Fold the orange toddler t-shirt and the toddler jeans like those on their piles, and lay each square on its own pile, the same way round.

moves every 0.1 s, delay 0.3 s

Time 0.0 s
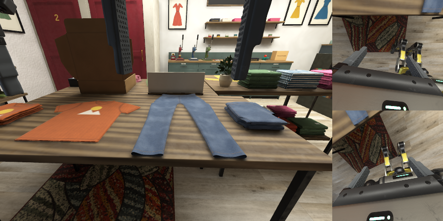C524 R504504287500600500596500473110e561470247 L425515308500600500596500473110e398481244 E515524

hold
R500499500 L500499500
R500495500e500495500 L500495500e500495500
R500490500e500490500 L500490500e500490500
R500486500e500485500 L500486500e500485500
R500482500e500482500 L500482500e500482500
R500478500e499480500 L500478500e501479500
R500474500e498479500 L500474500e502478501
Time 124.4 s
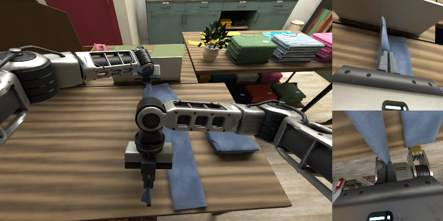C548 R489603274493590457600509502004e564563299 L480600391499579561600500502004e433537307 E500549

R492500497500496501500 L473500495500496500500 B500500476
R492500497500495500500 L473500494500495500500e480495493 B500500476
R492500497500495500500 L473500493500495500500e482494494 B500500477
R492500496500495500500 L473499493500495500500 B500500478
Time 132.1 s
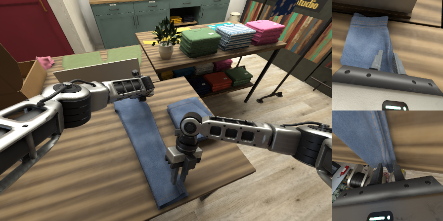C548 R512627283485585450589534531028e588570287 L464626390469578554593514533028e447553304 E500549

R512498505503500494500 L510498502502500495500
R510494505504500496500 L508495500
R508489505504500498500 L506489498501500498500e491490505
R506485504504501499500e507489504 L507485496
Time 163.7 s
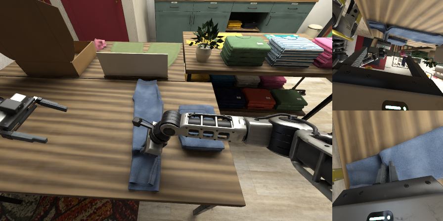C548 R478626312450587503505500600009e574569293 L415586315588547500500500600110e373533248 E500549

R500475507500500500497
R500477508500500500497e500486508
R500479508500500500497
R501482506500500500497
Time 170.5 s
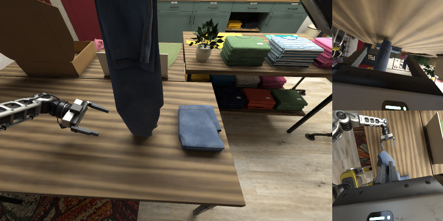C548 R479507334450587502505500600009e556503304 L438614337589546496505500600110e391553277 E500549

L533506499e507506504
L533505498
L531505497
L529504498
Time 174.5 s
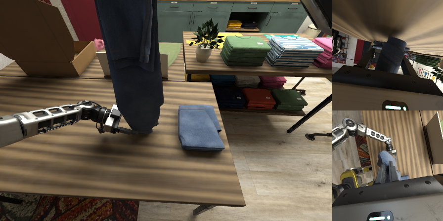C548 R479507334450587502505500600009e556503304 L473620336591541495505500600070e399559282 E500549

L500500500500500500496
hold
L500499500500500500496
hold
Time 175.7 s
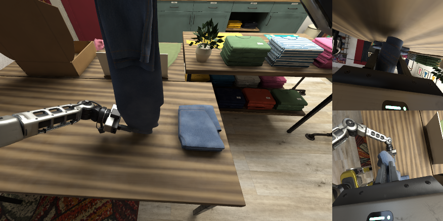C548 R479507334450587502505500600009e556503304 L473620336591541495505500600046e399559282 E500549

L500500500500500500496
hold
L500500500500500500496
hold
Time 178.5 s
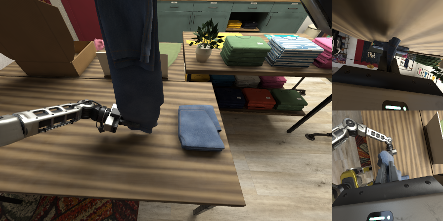C548 R479507334450587502505500600009e556503304 L473619337591541495505500600007e399559283 E500549

hold
hold
hold
R501499500 L500499496495500500504
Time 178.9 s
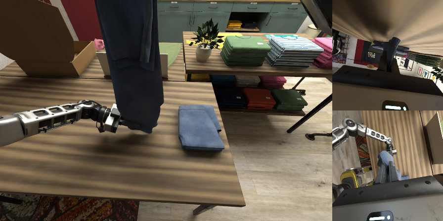C548 R479507334450587502505500600009e556503304 L473619337591541495505500600007e399559283 E500549

R501499502 L500497492490500500500
R502500503 L501496491488500500500
R502501502 L501496491487500501500
R503501502 L501495491486500501500
R503501503 L501494490486500501500e500492505
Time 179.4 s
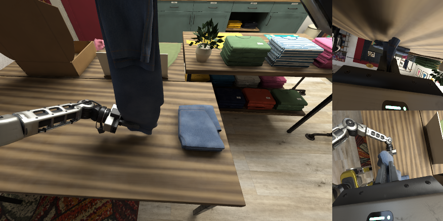C548 R479507334450587502505500600009e556503304 L473619335591541492505507600006e399558283 E500549

R503502503 L502495490486500500500
R504503503 L503494490485500500500
R504503502 L503494490485501501500
R505503502 L503493490485501501500
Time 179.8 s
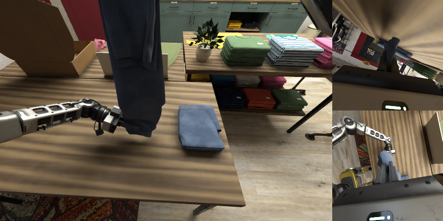C548 R480508335450587503505500600009e557503304 L473617331591540484505527596006e399556284 E500549

R505503502 L504492490485500501500
R505504503 L504492490484500501500
R506504502 L504492490484500500500
R506505502 L504492490484500500500
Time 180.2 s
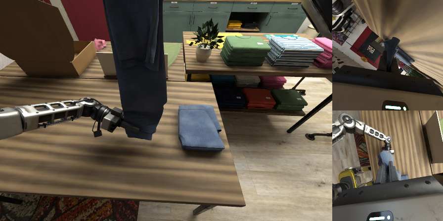C548 R482509337450587502505500600009e558504305 L474614327590536476505548588006e400555286 E500549

R506505502 L505491489483500501500
R507505502 L505490490483500501500
R507505502 L505490490483500501500
R507505502 L505490490483500501500
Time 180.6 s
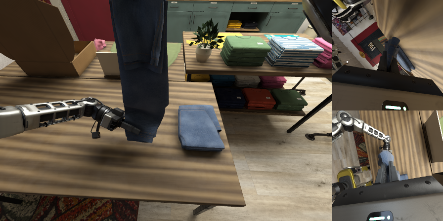C548 R484511338450587503505500600009e561506305 L476611323590530468504567574006e400554286 E500549

R508506501e510503500 L506489489483500500500
R509508501e511504500 L507488489483500500500
R510509501e511507500 L508487489483500501500
R511510502e512508500 L508486490482500501500e500495503
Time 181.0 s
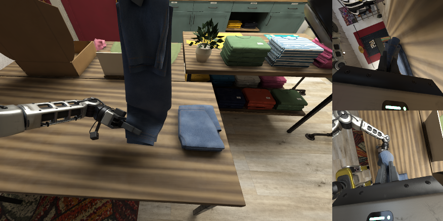C548 R487514339450587503505500600009e564508305 L478606318589522461502584554006e401553287 E500549

R512510502 L509485490482500501500
R513512501 L511484490483500501500
R513513501 L511485490483500501500
R513513501 L511484490482500500500
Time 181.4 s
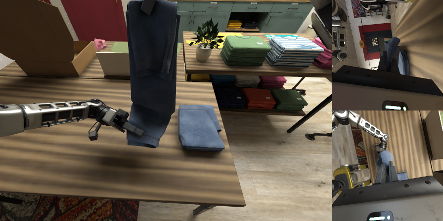C548 R491518339450587503505500600009e569511305 L482601313589513457501595531006e401552288 E500549

R514514501 L512483490482500500500
R515514500 L512483490482500501500
R516514500 L513483492482500501500
R516515500 L513483493482500501500
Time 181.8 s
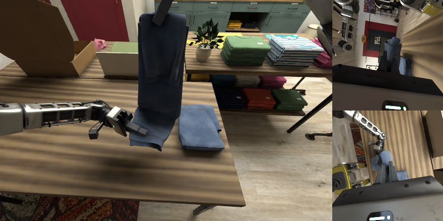C548 R497523340450587503505500600009e574515305 L486594309589502455500600505006e401551288 E500549

R516515500 L513483493483500500500
R516514499 L514483494483500500500e502496503
R516514498 L515482495483500501500
R518515498 L516481495483500501500
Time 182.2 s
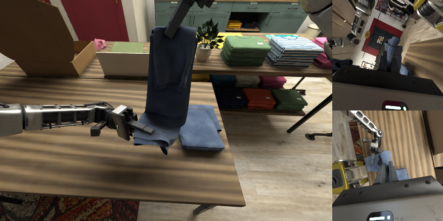C548 R503530340450587503505500600009e581521304 L492587305589491456499597478006e400551288 E500549

R520516498 L517480495483500501500
R520516497 L518478495483500500500
R521517496 L518478496484500501500
R521517496 L518479496484500501500
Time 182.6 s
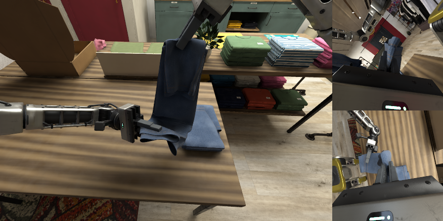C548 R511537339450587503505500600009e588526301 L498579303589481459497589454006e401550289 E500549

R521517496 L519479496484500500500
R521517495 L519480496484500500500
R520517495e518508486 L518483497484500501500
R519516496e518507485 L518485497484500501500
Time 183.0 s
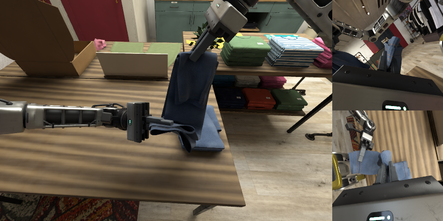C548 R520544338450587503505500600009e596531297 L506570301590473465496575433006e402549290 E500549

R518516496e516505486 L517488497485500501500
R518516496e515506486 L516491498486500500500
R516515496 L514494499487499500500
R514515496 L514496499488499500500
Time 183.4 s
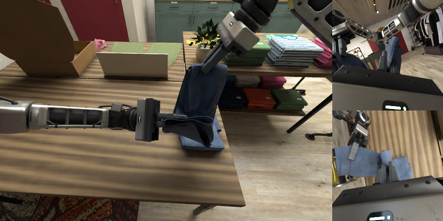C548 R528552336450587503505500600009e604535291 L514562300590467472495556418006e404550292 E500549

R513514496 L513497499490500501500
R513514496 L512497500491500501500e508501504
R512514496 L511498499492500500500
R511514496 L511499499492500500500
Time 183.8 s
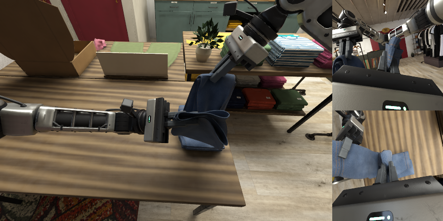C548 R535558334450587503505500600009e610538285 L521559299590462480496539408006e407552292 E500549

R510513497 L511499500492500500500
R509511497 L509499500493500500500
R505507498 L505499500495500500500
R502502499 L502499499
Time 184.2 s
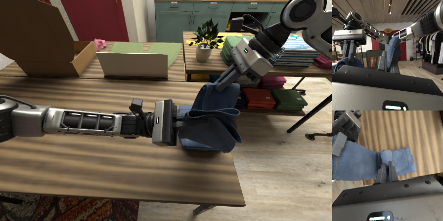C548 R541565332450587502505500600009e614540280 L526559299591461484495527404006e410554294 E500549

hold
hold
hold
hold
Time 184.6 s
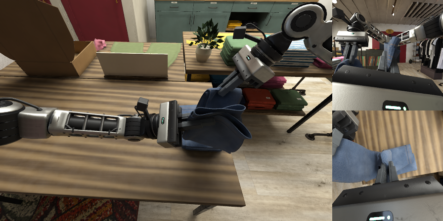C548 R543568332450587503505500600009e615541278 L529558299591460487495520402006e412556294 E500549

hold
hold
R500502501 L500503500
R500506501 L500506501
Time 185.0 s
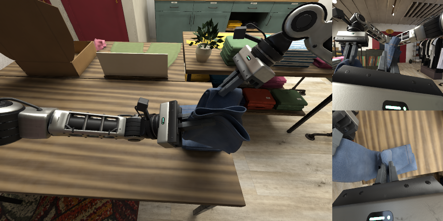C548 R543568332450587502505500600009e615541277 L529558299591460487495520402006e412556294 E500549

R499509501 L500508501500500500500
R500510502 L500508501
R500511504 L500508501
R500512505 L500507501
